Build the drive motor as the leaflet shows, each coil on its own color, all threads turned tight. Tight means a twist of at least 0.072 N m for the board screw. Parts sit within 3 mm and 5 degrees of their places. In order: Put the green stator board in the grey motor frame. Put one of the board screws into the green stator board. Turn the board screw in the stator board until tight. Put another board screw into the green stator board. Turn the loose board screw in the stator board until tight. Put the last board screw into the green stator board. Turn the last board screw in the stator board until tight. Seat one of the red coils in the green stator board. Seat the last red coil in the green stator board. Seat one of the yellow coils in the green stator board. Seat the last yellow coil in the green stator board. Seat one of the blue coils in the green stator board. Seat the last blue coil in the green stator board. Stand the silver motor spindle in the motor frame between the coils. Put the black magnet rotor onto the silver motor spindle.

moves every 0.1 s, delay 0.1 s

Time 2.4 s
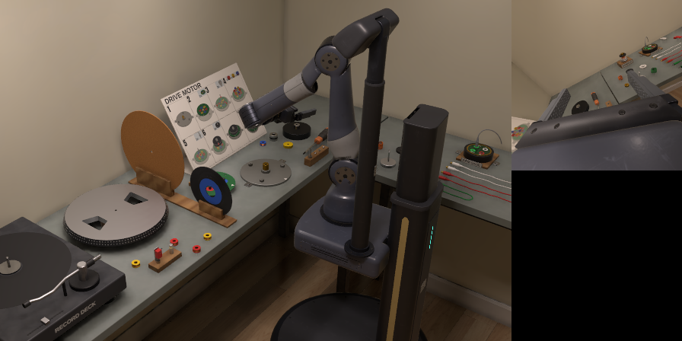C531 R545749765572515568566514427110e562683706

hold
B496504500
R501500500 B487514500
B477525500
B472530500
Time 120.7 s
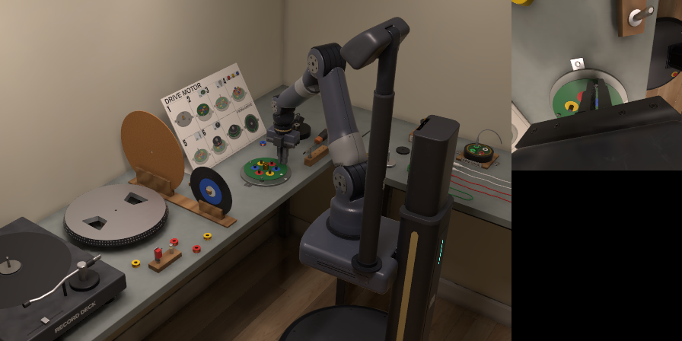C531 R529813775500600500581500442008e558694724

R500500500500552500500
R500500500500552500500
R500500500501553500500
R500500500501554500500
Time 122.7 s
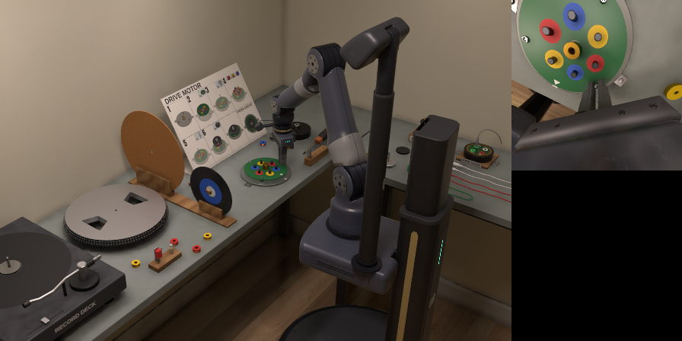C531 R529813775500600500474500596008e558694724

R501499500500552500500
R501499500500546500500
R501499500500537499500
R501499500500523499500
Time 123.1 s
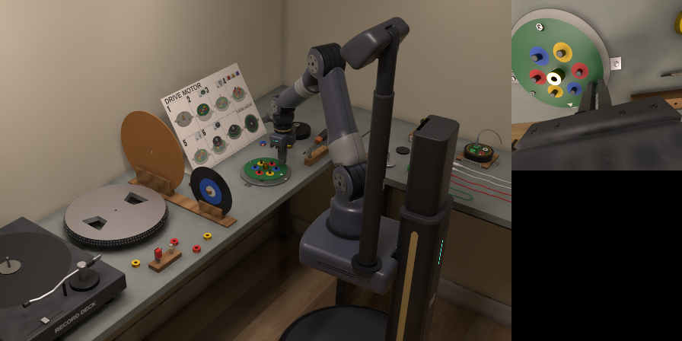C531 R529813775499600500555501584008e558694724

hold
hold
hold
R501499500501499500510
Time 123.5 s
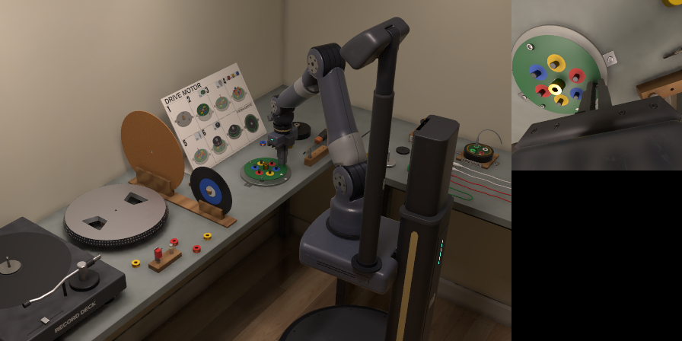C531 R529813775500600499571500571008e558694724

R501500500501495500509
R501500500500482500500
R500500499499468500500
R500499499500456500500
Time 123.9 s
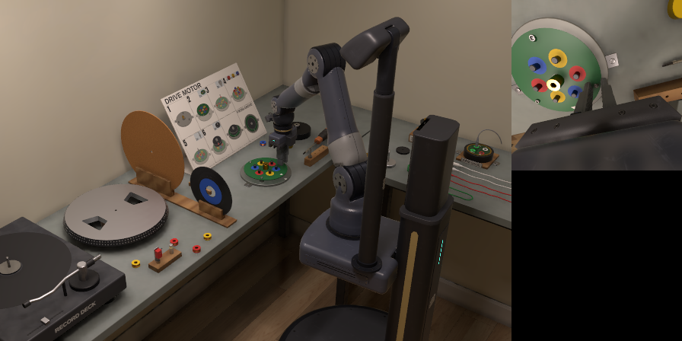C531 R529813775500600500556500583018e558694724

R500500500500448500500
R501500500500446500500
R501500500499445500500
R501499499499444500500
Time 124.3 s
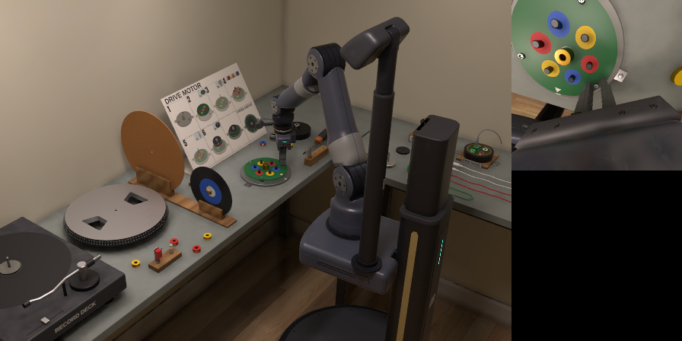C531 R529813775500600500484500599017e558694724

R500499500500444500500
R500499500500444501500
R500500500500444500500
R501500499500444500500
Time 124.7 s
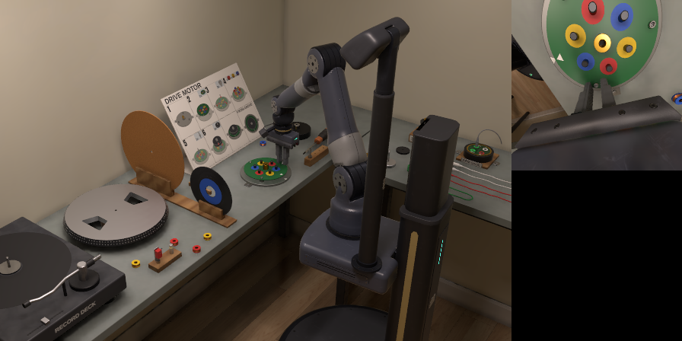C531 R529813775500600500416500554017e558694724

R500500499499445500500
R500499500499444500500
R500500500500444500500
R501499500500444500500
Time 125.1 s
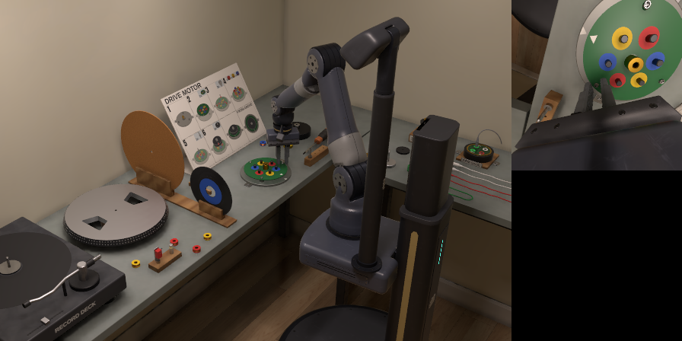C531 R529813775500600500403500474017e558694724

R501499500500445500500
R501500500500444500500
R500500499500445500500
R500500499500444500500
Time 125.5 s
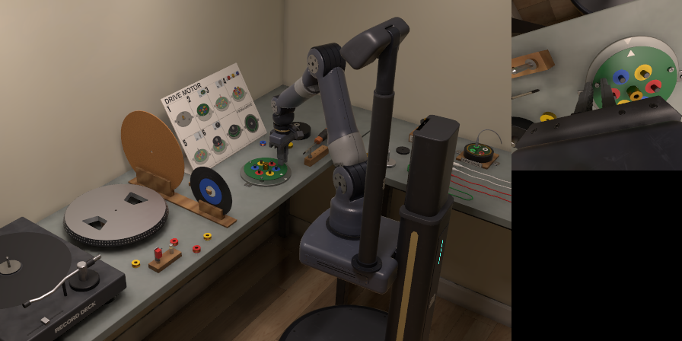C531 R529813775500600500453500412017e558694724

R500499500500444500500
R501499500499445500500
R501499500499444500500
R500500500500444500500
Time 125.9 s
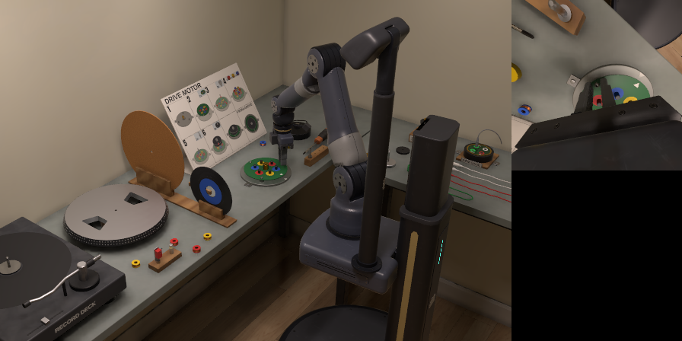C531 R529813775500600500533500406017e558694724

R500500500500446500500
R501500499500451500500
R501499499500459500483
R500499500500476500500
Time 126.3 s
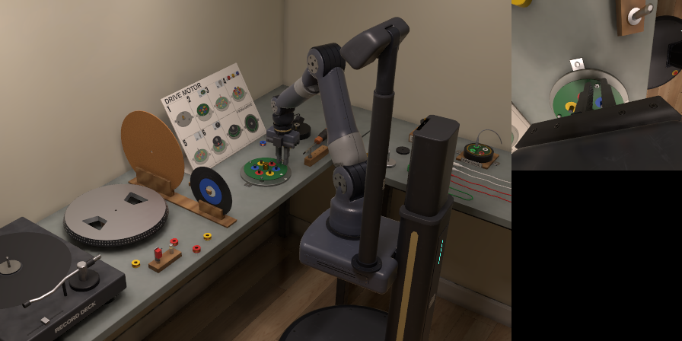C531 R529813775500600500589500454017e558694724

R500500500500493500500
R500500500500514501500
R500500500500531501500
R500500500500544500500
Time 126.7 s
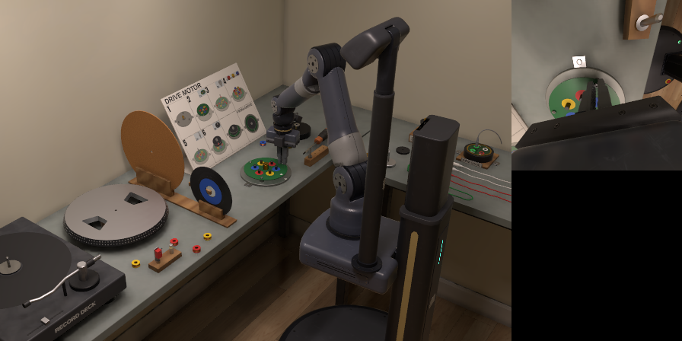C531 R529813775500600500588500453007e558694724

R500500500501553499500
R500500500501555500500
R500500500500556500500
R500500500500556500500
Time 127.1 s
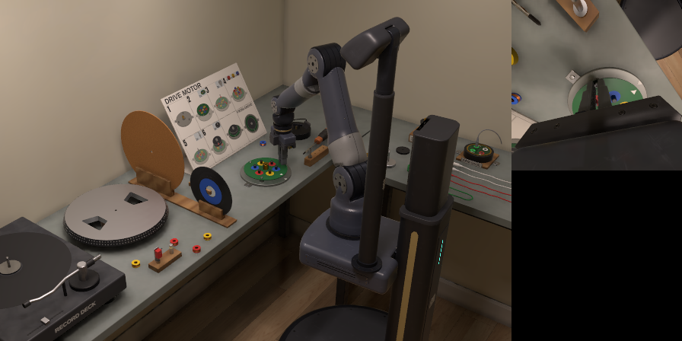C531 R529813775500600500531500405007e558694723

R500500500500556500500
R500500500501557500500
R500500500501556500500
R500500500500555501500
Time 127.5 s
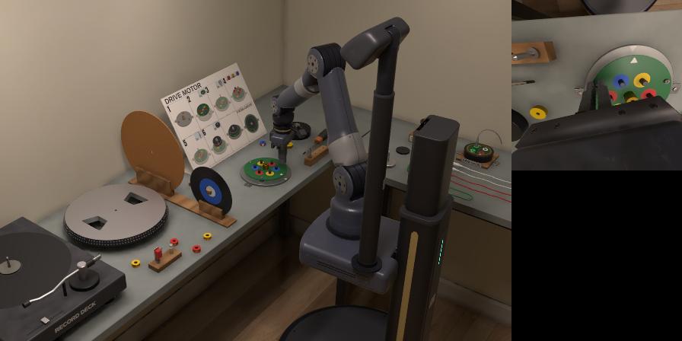C531 R529813775501600500450500413007e558694724

R500500501500556501500
R500500501500556500500
R500500501501556500500
R500500501501555500500
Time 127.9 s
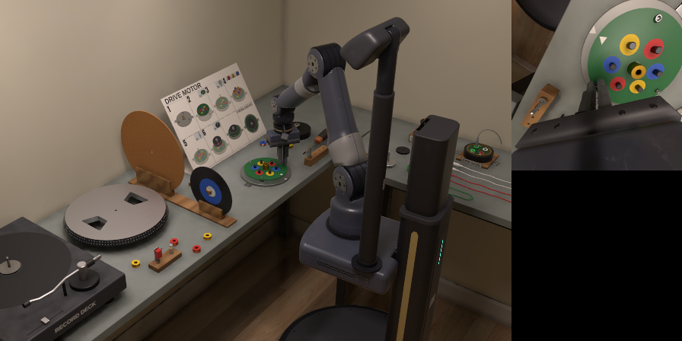C531 R529813775500600499402500479007e558694724

R500500501501556500500
R500500501500556500500
R500500501500555500500
R500500501501555500500
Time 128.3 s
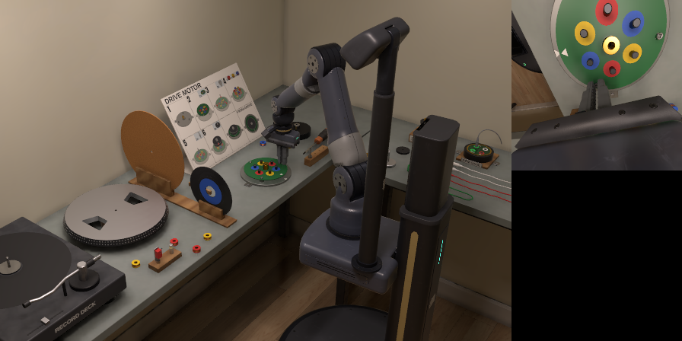C531 R529813775500600499413500550007e558694724

R500500501501556500500
R501500501501556500500
R501500500501556500500
R501500500501557500500
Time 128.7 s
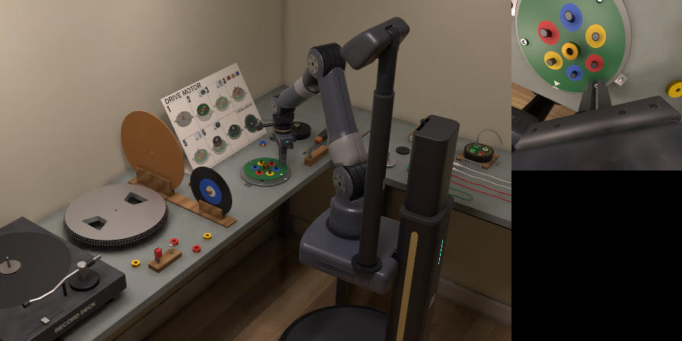C531 R529813775500600500488500599007e558694724

R501500500500555500500
R501500500500550500500
R501500500500540500500
R500500500500523500500
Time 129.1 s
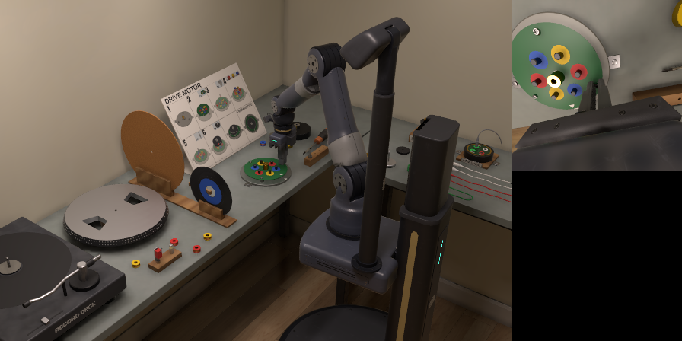C531 R529813775500600500560500580007e558694724

hold
hold
hold
R501500500500499500510
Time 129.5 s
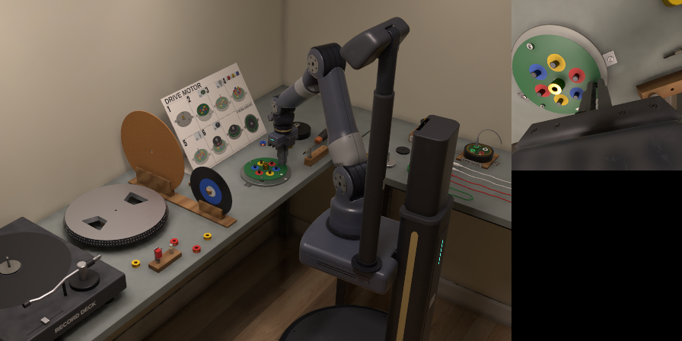C531 R529813775500600500570500571007e558694724

R501500500500495500500
R500500500500482500500
R500500500500468500500
R500500500500456500500
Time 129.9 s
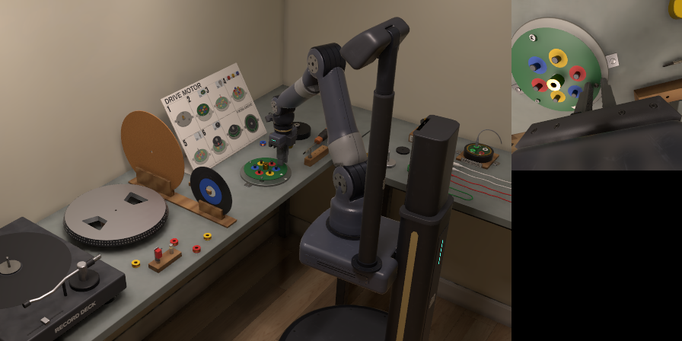C531 R529813775500600500556500583017e558694724

R501499500500448500500
R501499500500446500500
R500500499500446500500
R500500499500445500500
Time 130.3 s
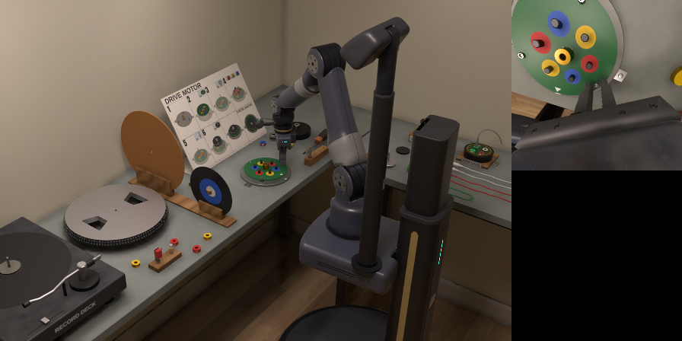C531 R529813775500600500484500599017e558694724

R501499500500445500500
R501499500500446500500
R500500500499444500500
R500500500499444500500
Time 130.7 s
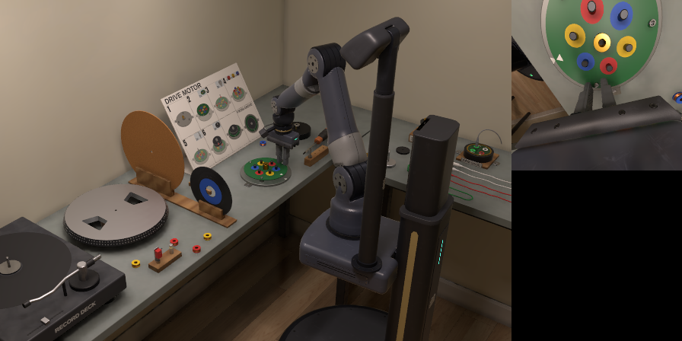C531 R529813775500600500417500556017e558694724

R500500500500444500500
R501499499500444500500
R501499499500445500500
R501500500500444500500
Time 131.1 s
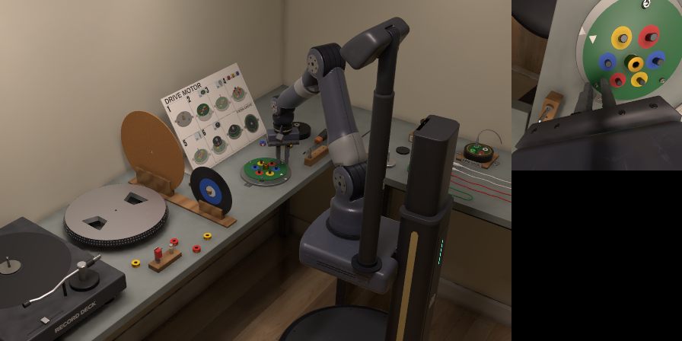C531 R529813775500600500403500476017e558694724

R500500500500445500500
R500500500499445500500
R500499500499445500500
R501499500500444500500
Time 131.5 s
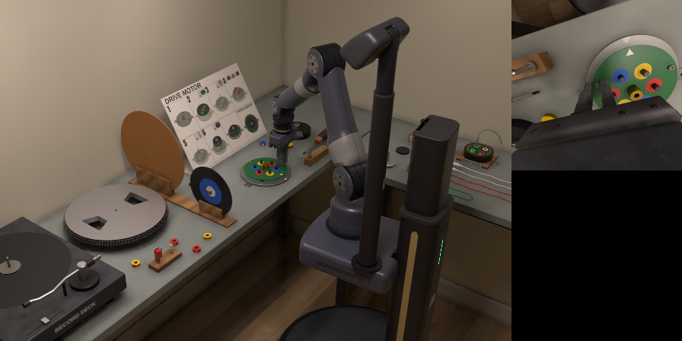C531 R529813775500600500451500413017e558694724

R501499499500445500500
R500500499500446500500
R500500500500446500500
R500500500500452500500
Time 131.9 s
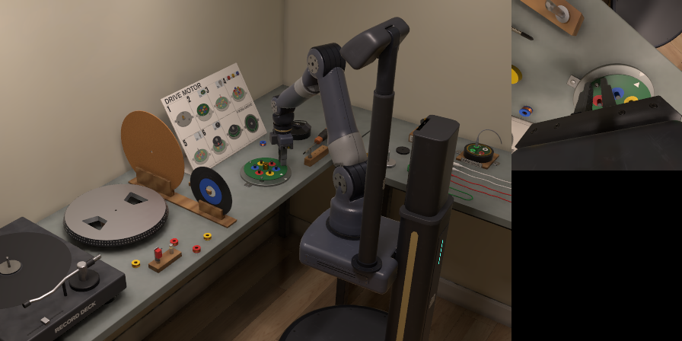C531 R529813775500600500529500404017e558694724

R501500500500459500483
R501499500500476500500
R500499499500493500500
R500499500500514500500
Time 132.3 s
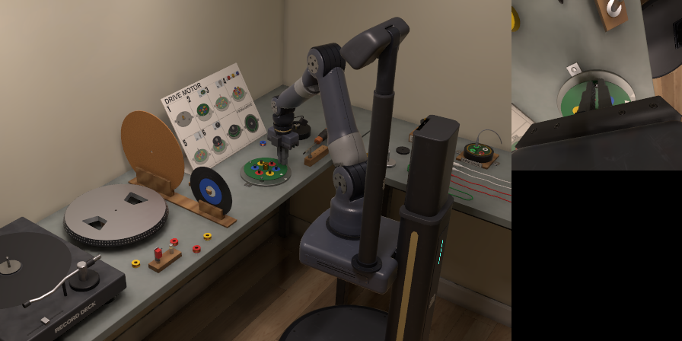C531 R529813775500600500571500430008e558694724

R500499500500531500500
R500499500500544500500
R500499500501553500500
R500499500501554500500
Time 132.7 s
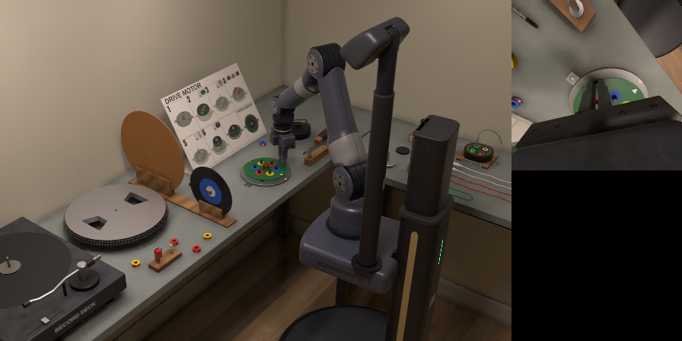C531 R530813775500600500528499404008e558694724

R500499500501555501500
R500499500500556501500
R500499500500556500500
R500499501500555500500
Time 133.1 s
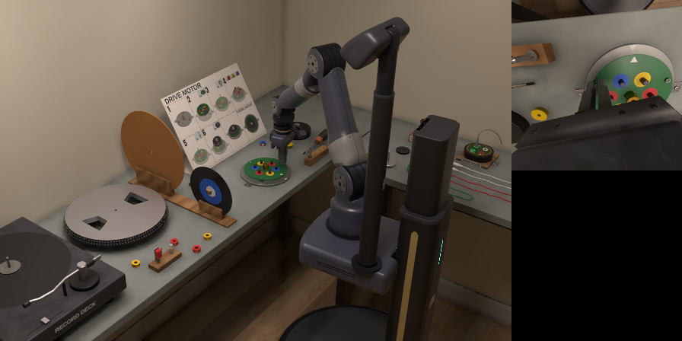C531 R529813775500600500449500414008e558694724

R500499501501556500500
R500499501501556500500
R500499501501555500500
R500499501501555500500
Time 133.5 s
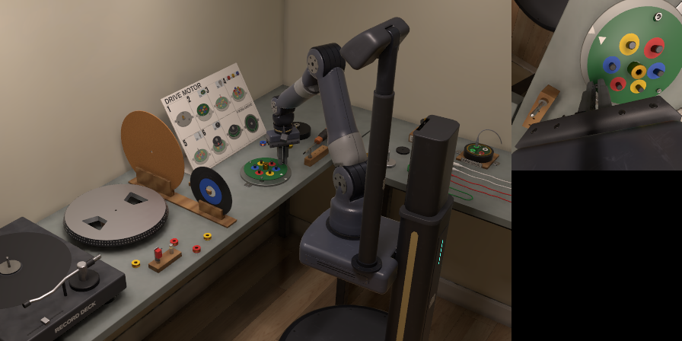C531 R529813775500600500402500480008e558694724

R500499501501556500500
R500499501501556500500
R500499501501556500500
R501499501501555500500
